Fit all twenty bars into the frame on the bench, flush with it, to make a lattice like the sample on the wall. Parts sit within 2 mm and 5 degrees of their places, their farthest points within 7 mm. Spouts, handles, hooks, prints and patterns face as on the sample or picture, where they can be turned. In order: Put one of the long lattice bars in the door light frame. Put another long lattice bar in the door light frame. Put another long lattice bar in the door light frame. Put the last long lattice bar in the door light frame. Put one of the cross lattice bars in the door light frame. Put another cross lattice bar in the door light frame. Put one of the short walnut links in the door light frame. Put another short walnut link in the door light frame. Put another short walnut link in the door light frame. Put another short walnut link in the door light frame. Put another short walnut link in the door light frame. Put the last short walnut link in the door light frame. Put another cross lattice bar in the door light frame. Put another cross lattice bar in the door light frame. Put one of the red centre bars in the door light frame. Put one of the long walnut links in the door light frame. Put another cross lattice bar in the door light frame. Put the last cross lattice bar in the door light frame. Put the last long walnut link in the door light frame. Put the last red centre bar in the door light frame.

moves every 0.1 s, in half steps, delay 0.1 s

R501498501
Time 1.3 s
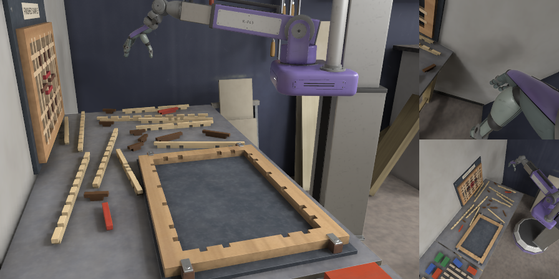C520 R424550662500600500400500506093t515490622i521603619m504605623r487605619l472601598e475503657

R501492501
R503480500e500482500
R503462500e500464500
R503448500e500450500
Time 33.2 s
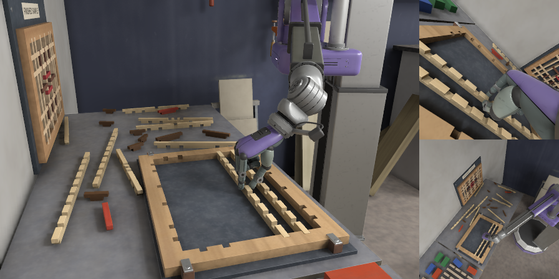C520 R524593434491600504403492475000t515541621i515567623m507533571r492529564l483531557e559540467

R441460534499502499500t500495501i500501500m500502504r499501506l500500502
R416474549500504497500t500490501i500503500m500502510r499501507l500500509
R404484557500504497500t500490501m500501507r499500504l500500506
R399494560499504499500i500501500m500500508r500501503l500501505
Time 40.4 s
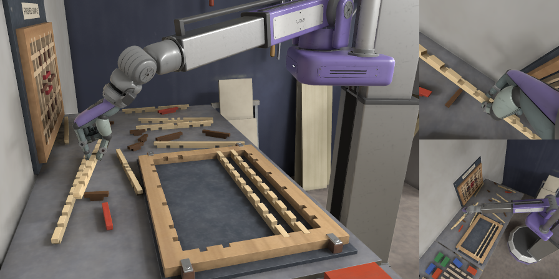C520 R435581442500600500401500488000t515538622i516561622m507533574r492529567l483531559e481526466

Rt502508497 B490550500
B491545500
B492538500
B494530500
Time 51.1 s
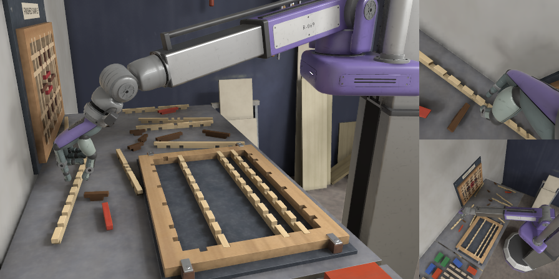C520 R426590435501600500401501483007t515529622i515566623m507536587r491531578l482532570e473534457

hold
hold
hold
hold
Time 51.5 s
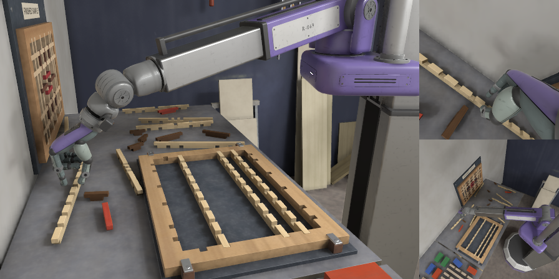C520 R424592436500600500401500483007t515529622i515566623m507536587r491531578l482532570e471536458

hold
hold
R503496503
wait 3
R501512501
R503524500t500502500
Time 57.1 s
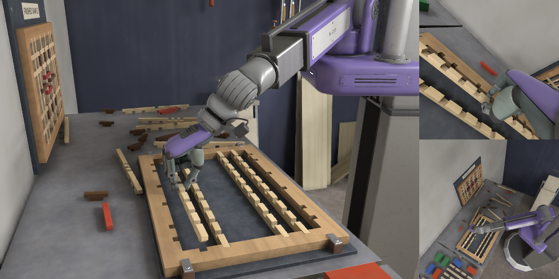C520 R486590423493600504403494475000t515537621i516560622m507533574r492529568l483530560e531534451

R500510503
R500504503
hold
hold
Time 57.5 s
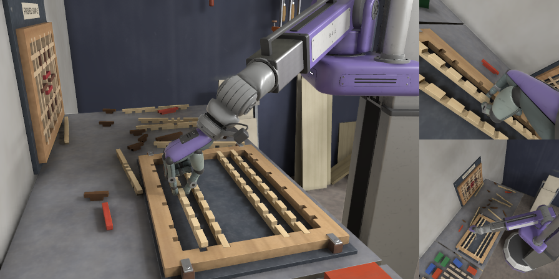C520 R486592424493600504403495475000t515537621i516560622m507533574r492529568l483530560e530536451

R501502501
R501504501
hold
hold
R501500501t501505499i501494499r500500498
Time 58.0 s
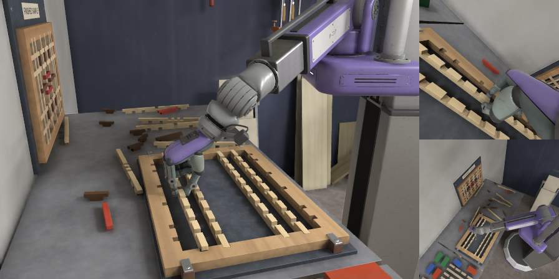C520 R486593423493600504403495475000t515537621i516560622m507533574r492529568l483530560e530537451

R501502501t502511497i502488497
R503504503t502515495i502484495m500500498r500500497l500501499
R503504503i502484495m500500497r500500496
R503506503t502517494i503481494m500500497l500500498
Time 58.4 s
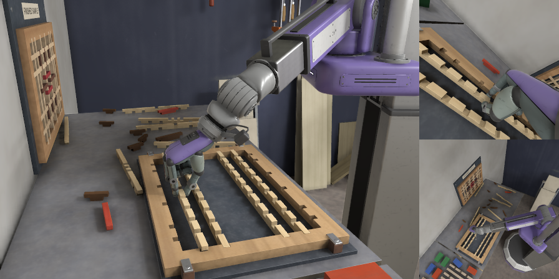C520 R486593423493600504403494475000t515539621i516560622m507533573r492529567l483531559e531537451

R501508501500500503500t502516494
Rm500500498r499500498
hold
hold
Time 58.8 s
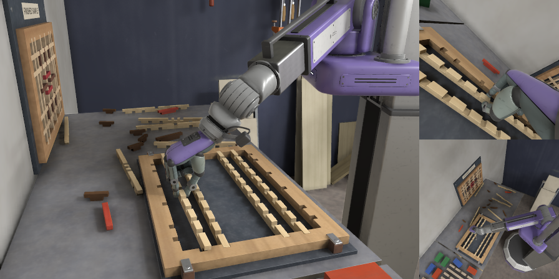C520 R486593423492600504403493475000t515538621i517559622m507533570r492529564l483531557e531538451

R500502503
R499498501
R497500500
R494502500
R497504500499500501500
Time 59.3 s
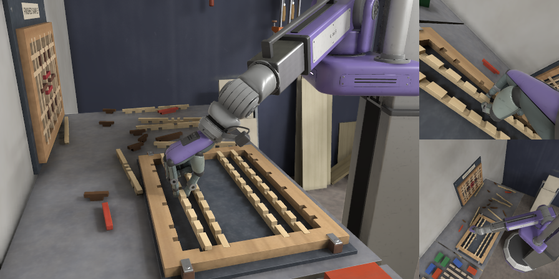C520 R486593423492600504403493475000t515537622i517558622m507533570r492529564l482531557e531538451

R500504503497500503500
R501506501
hold
Rt503519492i502484494r500500498
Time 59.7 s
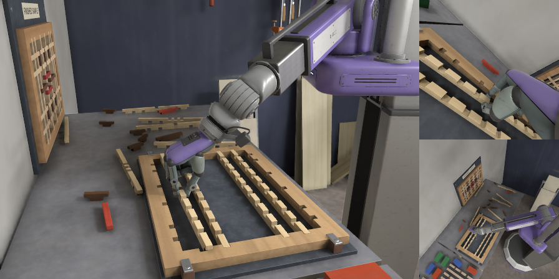C520 R486593423491600503404492475000t515537622i517558621m507533570r492529564l482531557e531538452

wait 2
R499500501
R496498501
R494500500
R493502499
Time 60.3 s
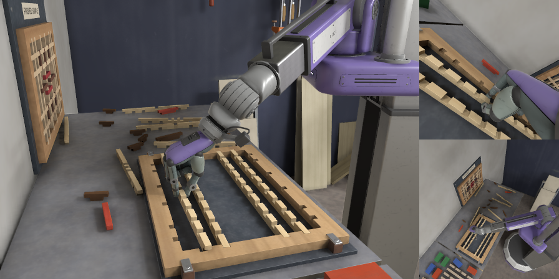C520 R486593423491600503404492475000t515536622i516557621m507533570r492529564l482531557e531538452

R494504500500500503500
R497504500499500504500i502486495
R499504501499500504500
hold
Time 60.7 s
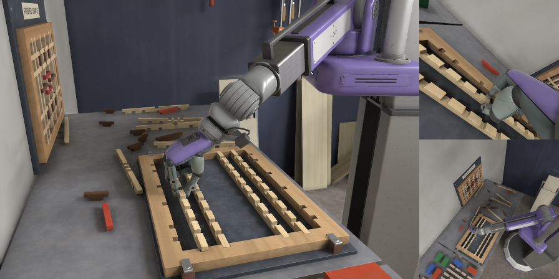C520 R486593423489599503404490475000t515535622i517557621m507533570r492529564l482531557e531538451

R497504500
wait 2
R497508500500500497500t506532484i505475489m500500501r500500499l501500501
R499514501500500494500t508543473i508463479
R499516501501500496500t508543472i508462478
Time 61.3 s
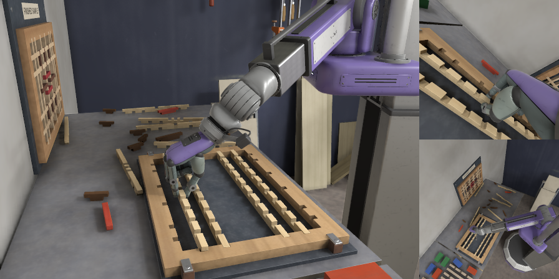C520 R486594423490599503404491475000t515536622i517557621m507533570r492529564l482531557e532539451

R499518501t508542473
R499518501t508541474i509461477m500500499
Rt507541473l501500500
hold
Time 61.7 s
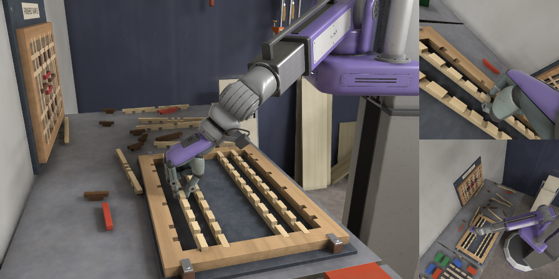C520 R486594423491600503404492475000t515538621i516558621m507533570r492529564l483531557e531539451

hold
R499518501501500493500
R499518501501500490500
R499518501
R499520501501500496500
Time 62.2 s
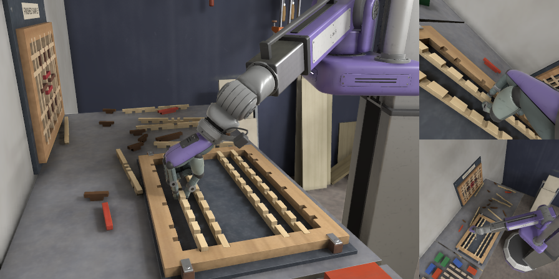C520 R486595423494600504403495475000t515539621i516558622m507533570r492529564l483531556e530538451

hold
hold
hold
R500508503
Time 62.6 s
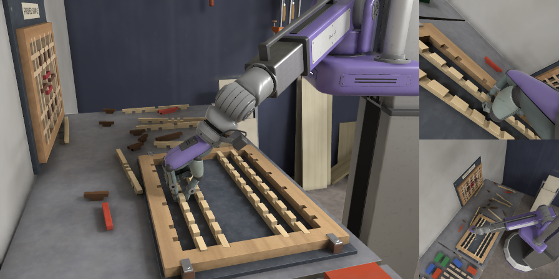C520 R486596423495600504403496475000t515539621i516559622m507533570r492529564l483531556e529539451

hold
R500510503
R500512503
R500514503
R501514501
R501516501
hold
R500516503
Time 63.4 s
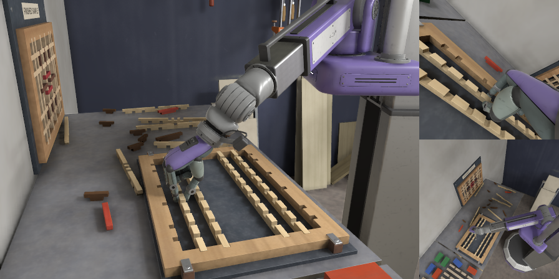C520 R486596423495600504403496475000t515540620i516559622m507533570r492529564l483531556e529540451

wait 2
R500508503t503522490i504477492
R500500503t500499500i500499500r500499500l500500499
R500498503i500501500r500500501l500500501
R500496503t500501500i500499500r500501500l500500501
Ri500499500r500501500l500500501
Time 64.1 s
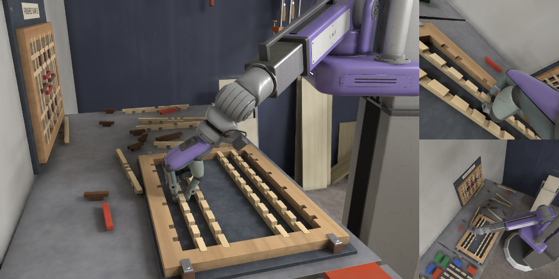C520 R486596423496600504403497475000t515537621i516561622m507533570r492528564l483530556e530539451

Rt500501499i500499500r500500499
Rt500498499i500503501
Rt500497499i499504501l501500500
Rt500497499
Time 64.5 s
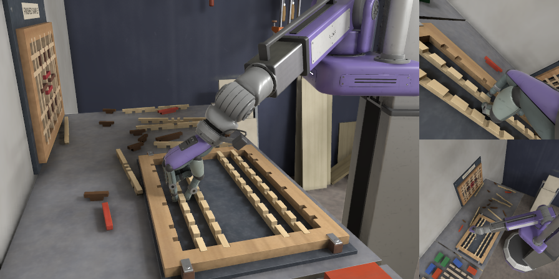C520 R486596423496600504403497475000t515536621i516563622m507533570r493529564l482530557e530539451

R501496501t500497500i500501500m500500503r500500503l500500502
R501478501t500497501i500499500m500501510r499501507l500501508
R499460504m500501507r499501506l500501506
R482452521500498500500m499503510l500500506
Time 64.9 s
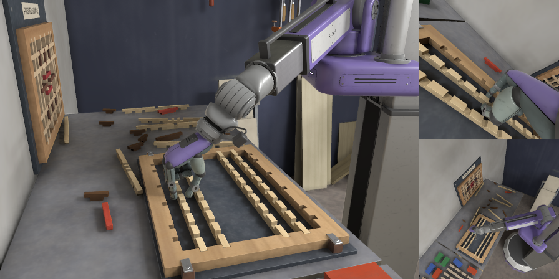C520 R486593423496600504403497475001t514532621i516564622m507533576r492529569l482531561e530538451

R461456543499496499500t501497501i500502500m499503508r499501507l500501507
R444470563499494499500m500502507l500501506
R433484574497492497500m500501504l500502505
R428494578497492497500t500499500r500501502
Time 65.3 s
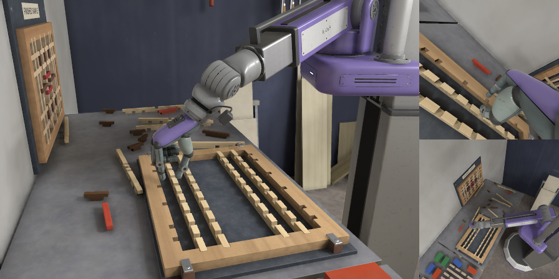C520 R480586430496600504404498473006t515530622i515565623m506536585r491530576l482531568e524531458

R427496580497492497500l500501502
R429498581499494499500
R429500581499494499500
R428504578499492499500
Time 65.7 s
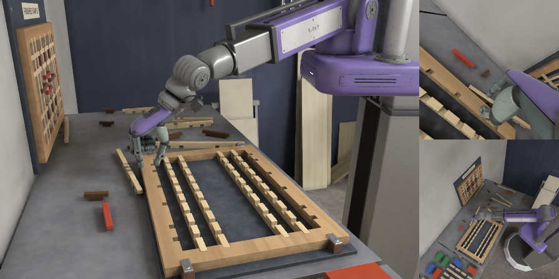C520 R464586448499600502406499467007t515529622i515566623m506536586r491531578l482532570e511530473

R428508578499492499500
R438512571499494499500
R450516557497496500500
R466520540499496501500
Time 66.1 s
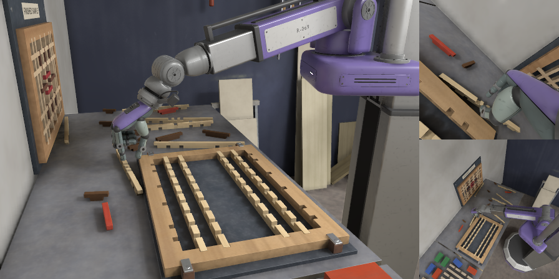C520 R451588462500600500407500462007t515529622i515566623m506536586r491531578l482532570e498531486

R482522524500498500500
R494516511
hold
hold
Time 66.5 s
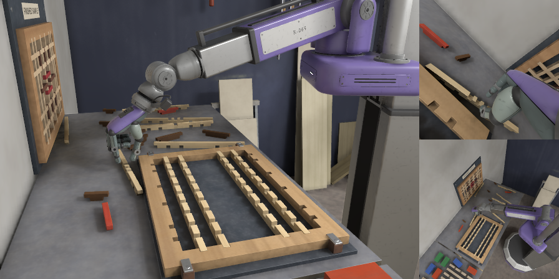C520 R447592467500600500408500461007t515529622i515566623m506536586r491531578l482532570e493535491

hold
hold
R501512501
R501526501t500502500i500501500
R501528501t500505500i500498500
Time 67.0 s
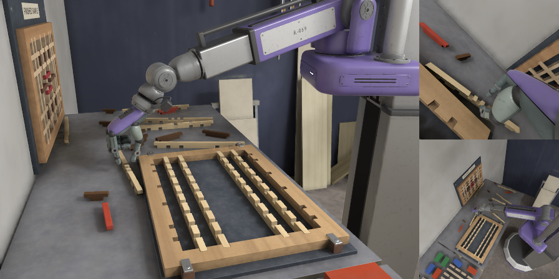C520 R447593467500600500408500461007t515529622i515566623m506536586r491531578l482532570e493536491

R501518501
R501508501t500504500
Rt500504500i501497499
Rt500504500i501495499
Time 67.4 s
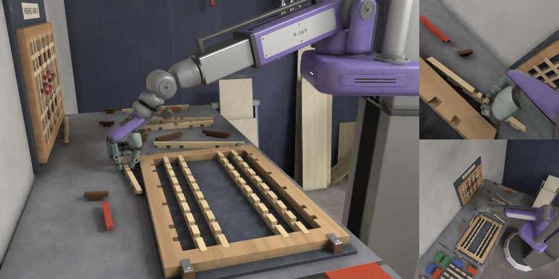C520 R447597467500600500408500461001t515534622i516564622m506536586r491531578l482532570e493539491

Rt500504500i500499500
Rt500504500i499503501
Rt500503499r500500499l501500500
Rt500504498i500499500m500498496r500499496l501499497
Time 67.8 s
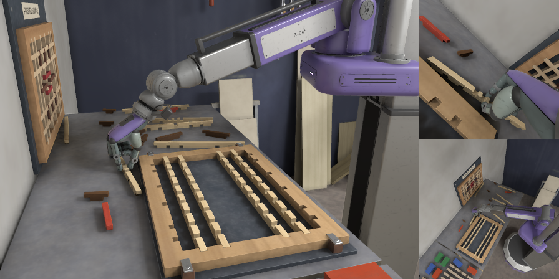C520 R447597467500600500408500461000t515538622i516564622m506536586r491531578l482532570e493539491

Rt500508497i501494499
Rt500507498m500498496r500499496l501499496
Rm500498496r500499496l501499496
Rm500498496r500499496
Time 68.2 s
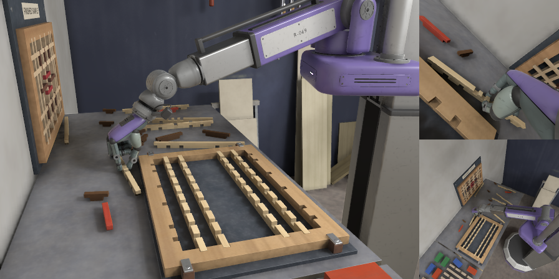C520 R447597466500600500408500461000t515540621i516563622m506535583r491530575l482531566e493539491

Rm501498496r500499496l501500497
Rm501499496r500499496l501500497
R501486501m500499496r500499496
R501464501
R508444497500494500500m500499496r500500497
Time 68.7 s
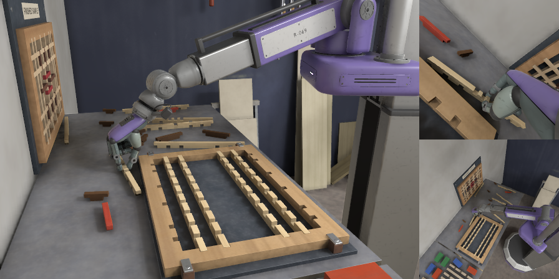C520 R447597466500600500408500461000t515540621i516563622m507534580r492529570l483531561e493539491

R521434487500486500500
R537440477499476501500
R551458468497468500500
R558478461497462500500
